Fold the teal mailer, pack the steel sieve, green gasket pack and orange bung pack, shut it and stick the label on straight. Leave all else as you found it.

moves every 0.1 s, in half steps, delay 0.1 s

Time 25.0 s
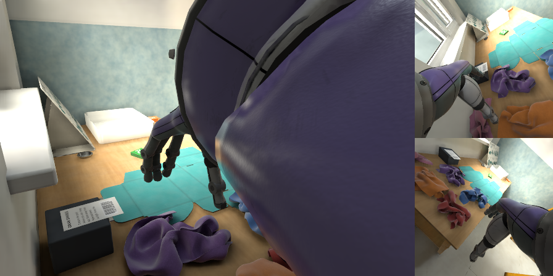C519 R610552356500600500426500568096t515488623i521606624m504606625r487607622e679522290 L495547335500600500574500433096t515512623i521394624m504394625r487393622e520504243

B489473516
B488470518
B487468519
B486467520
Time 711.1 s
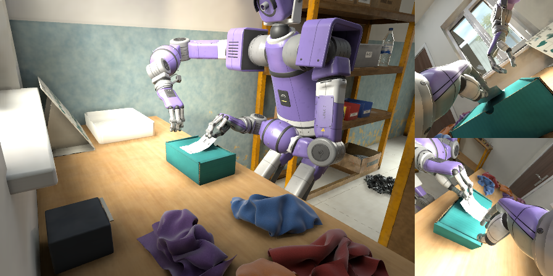C519 R472570482501600500555500416022t515528624i521565625m504566625r488566622e469504570 L504578475432553449545585528000t513457624i522448624m504448625r490457556e599580450

L500500500
hold
hold
R516504473e494486473
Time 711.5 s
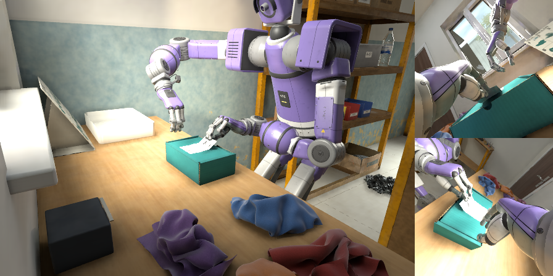C519 R472570482500600500555500417022t515528624i521565625m504566625r488566622e469504570 L504578475432553449545585528000t513457624i522448624m504448625r490457556e599580450

R541510439e488472437
R549514426e488474423
R544518433e493486426
R535520448e497496440
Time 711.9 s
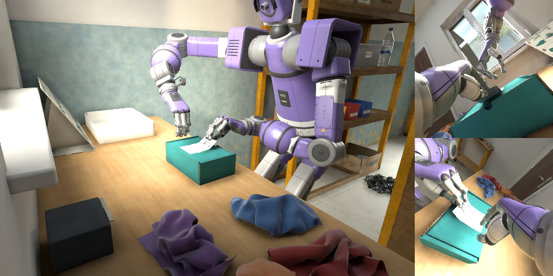C519 R480573470501600500555500417022t515528624i521565625m504566625r488566622e467499555 L504579475432553449545585529000t513457624i522448624m504448625r490457556e599580450

R526520462e499504454
R518528475e499512470
R512528484e499518482
R507524491
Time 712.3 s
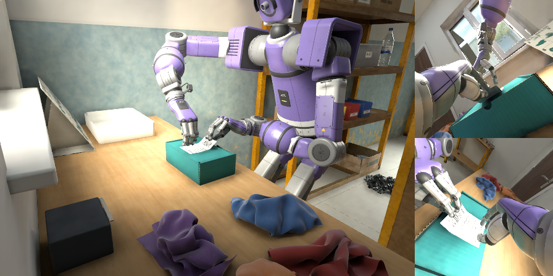C519 R485578462501600500555500417022t515528624i521565625m504566625r488566622e467501548 L504578475432553449545585529000t513457624i522448624m504448625r490457556e599579450

R503516495
R500510500
R498506500
hold
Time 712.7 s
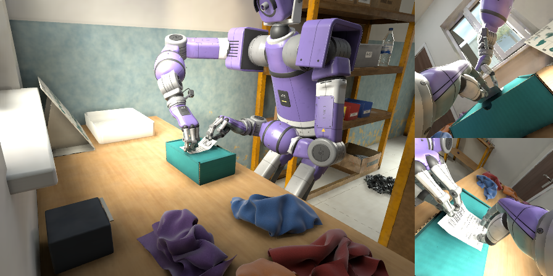C519 R486581461500600500555500417022t515528624i521565625m504566625r488566622e467502547 L504578475432553449545585528000t513457624i522448624m504448625r490457556e599579450

R500502500
hold
Rm501500500
hold
Rt501499500
Lt505475489i498513495
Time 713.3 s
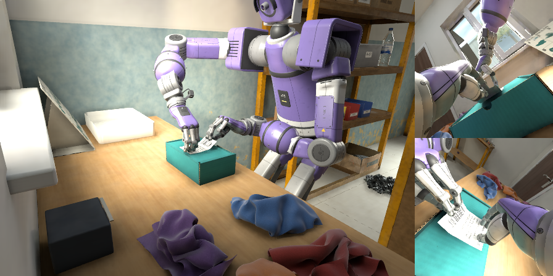C519 R486581461500600500555500417022t515528624i521565625m504565625r488566622e467502547 L504578475432553449545585529000t513457624i522448624m504448625r490457556e599579450

L500498500t502488496i500506498m501506497
L500496500t500501500i501500500m500499500
Rm499501500 L502496502i501499500
Rt500499501 L505496505t500499500i499501500m500501500
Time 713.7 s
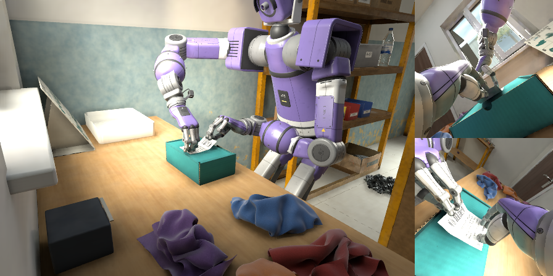C519 R486581461500600500555500417023t515528624i521565625m505565625r488566622e467502547 L504578475432553449545585528000t513459624i522447625m504447625r490457556e599579451

L516496512t500499500i499500500m500501500
L529496518t500499499m500500499
L550488511504500497500t500506499i500492500m499493499r500500501
Rm500499500 L572478493507500491500t501508499i501490500m500492500r500502504
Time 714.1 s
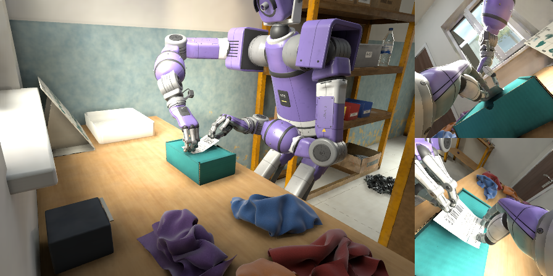C519 R486581461500600500555500417023t517528625i521565625m504566625r488566622e467502547 L508577478432553449545585529000t513460624i521446625m504446625r490457556e603579452

Rt498499500 L576474468508500487500t501508499i501493500r500502505e561480462
L566476445508500487500t500506499i501497500m502498500r500501505e556470443
Rt498499500 L551482423508500489500t501510499i501493500m502494500r500501505e552460427
L539486409508498489500t501515499i501488500m502489500r500501505e546452418
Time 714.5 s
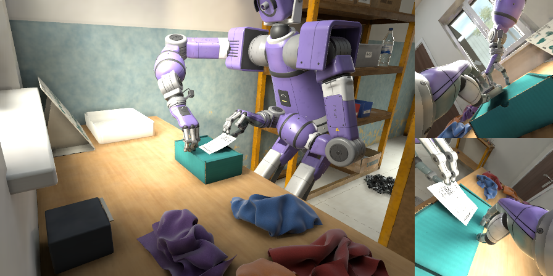C519 R486581461500600500555500417022t516528625i521565625m504565625r488566622e467502547 L524572470437562454552578534016t514469623i523438625m505439625r490459561e616573440

L524488430507498491500t501514500i501491501
L508494471t501510500i501497500m500495500r500500502
Li500501500
Rt497499499 Lt500501501i500501500
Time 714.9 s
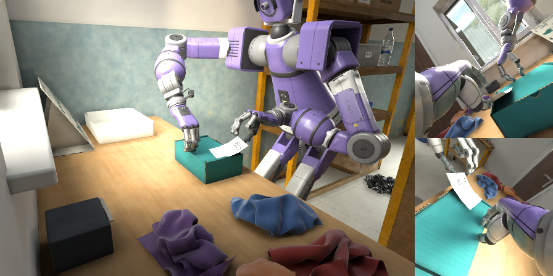C519 R486581461500600500555500417023t516528625i521565625m504565625r488566622e467502547 L528571459440567456556574537041t516484623i524428625m506429625r490460566e620568432

Lt500499501
Rt497499500 Lt499497501
Lt499496501
Rt499500500 Lt499495501
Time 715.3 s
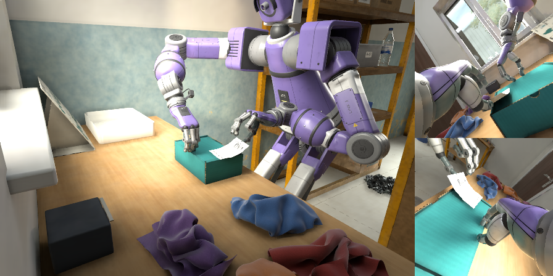C519 R486581461500600500555500417023t515528624i521565625m504565625r488566622e467502547 L528571459440567456556574537040t515483624i524429625m506429625r490460566e620568432

Lt500495501
hold
Lt500497500
Rt499500501
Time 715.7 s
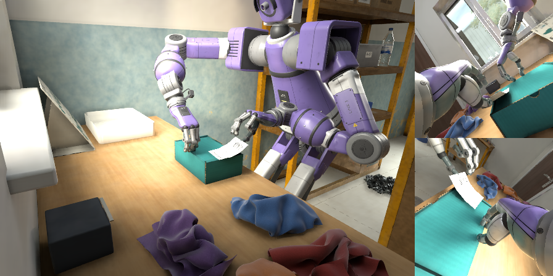C519 R486581461500600500555500417022t515528624i521565625m504565625r488566622e467502547 L528571459440567456556574537035t515478625i524429625m506429625r490460566e620568433

hold
hold
L500498498498500502500
R498494500 L496490499493500509500t500500499
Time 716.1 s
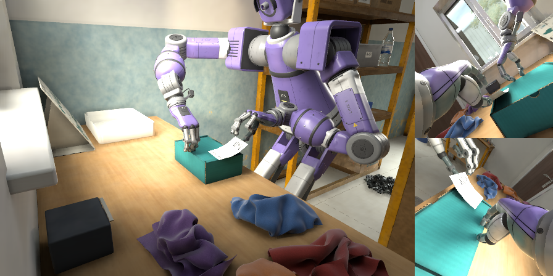C519 R486581461500600500555500417022t515528625i521565625m504565625r488566622e467502547 L528571459440567456556574537033t515477625i524429625m506429625r490460566e620568432

R497484505t499499500 L492482499489500518500
R492472515 L488474500489500518500
R488466528 L484468498492500513500
R480462552 L475464496495500509500
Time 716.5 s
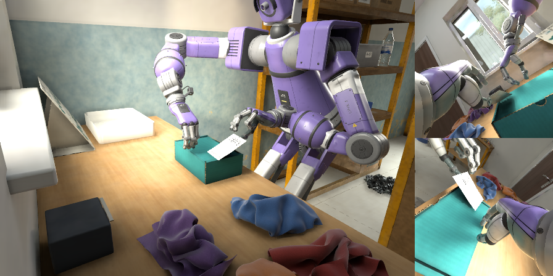C519 R485577464500600500555500417023t514528625i521565625m504565625r488566622e467499551 L526566458434557451547582531033t515477624i524429625m506429625r490460566e618569433

R472464571e506490580 L469460495497500507500
R472470579500506500500t501500499 L462458500t499501500e457514507
R478480578502512500500 L455458507e446516514
R481486574502520500500t501500500 L448464516e437520528
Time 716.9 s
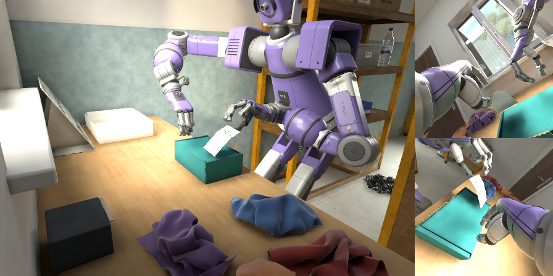C519 R479570478500600499553499415023t515528624i521565625m504565625r488566622e469496569 L518557458432553450544585530034t515477624i524429625m506429625r490460566e609572434

R486494569502524498500 L445474527t500501501e433526539
R493496544500516498500 L450482532e439522540
L456492531
R500500500 L460496530t501499500
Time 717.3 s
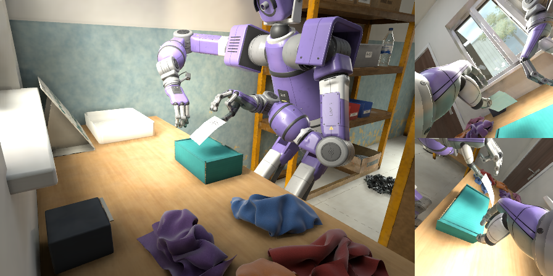C519 R477568490501600499541499409023t515527624i521565625m504565625r488566622e472496580 L507552464432553450544585530035t514479625i524429625m506429625r490460566e596577443

L466498529
L479500521
hold
hold
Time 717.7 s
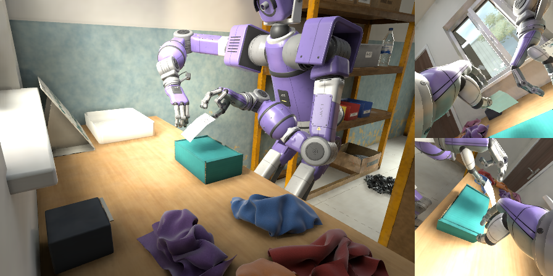C519 R477568490501600500541499409023t515528624i521565625m504565625r488566622e472495580 L501552468432553450544585530034t515478625i524429625m506429625r490460566e591578448

hold
hold
hold
hold
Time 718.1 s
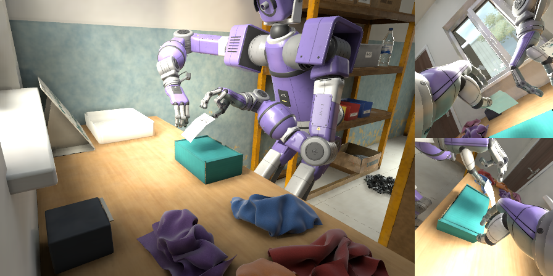C519 R477568490501600500541499409023t515528624i521565625m504565625r488566622e472495580 L501552468432553450544585530034t515478625i524429625m506429625r490460566e591578448

hold
R502500498500496500500 L507518509496496499500
R503502495500492500500 L513534518493492497500
R503504493500490500500 L513538518495492497500e509506517
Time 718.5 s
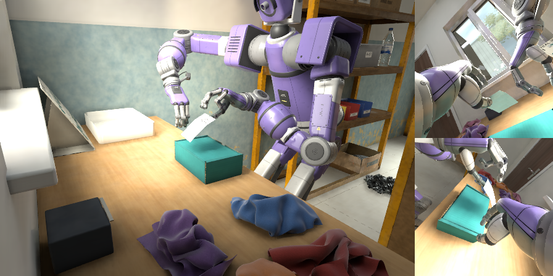C519 R477568489501600500543499410023t515528624i521565625m504565625r488566622e472496579 L502554470433553448544585529034t515478625i524429625m506429625r490460566e593579450

R503504493500490500500 L508534513495494497500t500499499
R503502493500490500500 L503526506
R505502493500490500500 L502520502
R505502495500490500500 L502518500
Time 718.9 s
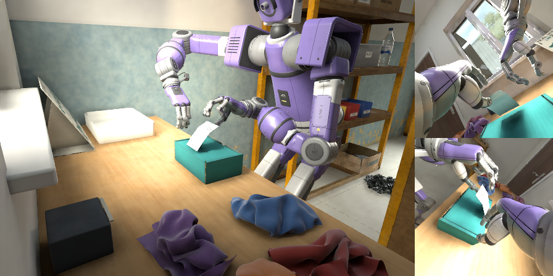C519 R478569488501600500550499413023t515528624i521565625m504565625r488566622e471496576 L504561472436552444544585528033t515477624i524429625m506429625r490460566e594579451

R505502495500492500500 L504520501t500501500
R503502493500492500500 L511526506
R503504493500490500500 L516534512
R503502495500492500500 L516538510t499501501
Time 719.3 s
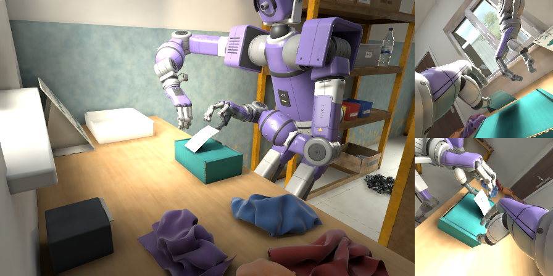C519 R479570487501600500556499417023t515528624i521565625m504565625r488566622e470497574 L506566473436552444544585528034t515478624i524429625m506429625r490460566e597579451

R502502498 L513536508e512500498
R502500498500498500500 L509532505e506500497
L505526503e504500499
L502516502
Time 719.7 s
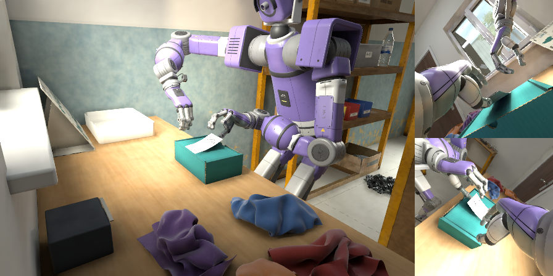C519 R480570486501600500558499419023t515528624i521565625m504565625r488566622e470497573 L508573474436552444544585528035t514479625i524429625m506429625r490460566e599579451

Lt500499500
Lt501499500
hold
R503502493
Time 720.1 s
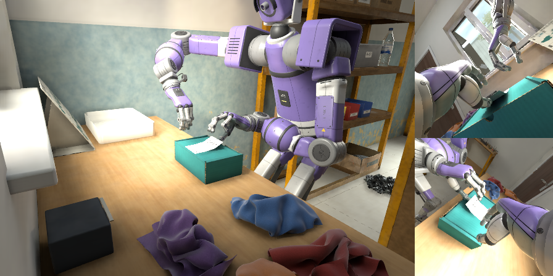C519 R479570486501600500558499419023t515528624i521565625m504565625r488566622e470497573 L508575474436552444545585528034t515478625i524429625m506429625r490460566e599579451

R519512465e491504465 L505502503
R536522432e483504432 L509502505
R544526420500502500500e484506420 L507502503
R541524425 L504502501e502502502
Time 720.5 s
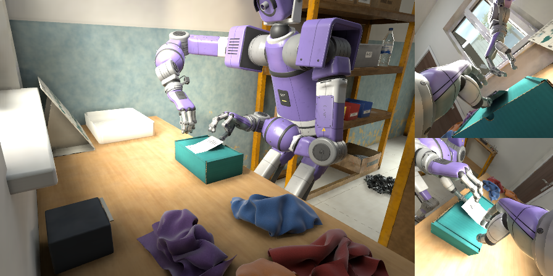C519 R485573477501600500558499419023t515528624i521565625m504565625r488566622e467498561 L509575475436552444545585528034t515478625i524429625m506429625r490460566e600580451

R533522436 Lt500500499e500494502
R526520447
R516524469
R506518487
